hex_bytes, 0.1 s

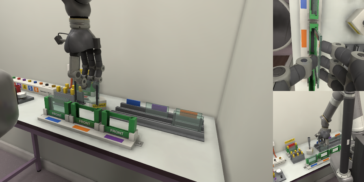R -167 148 542, 4 99 11, 37 -12 92, 0, tips 0 -11 175, 30 9 178, 0 9 178, -30 9 177. Camera 328, 2 30 95, 100 -7 0

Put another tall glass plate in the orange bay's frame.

8007FD822800800800FFF800800800800800800800800800800800800
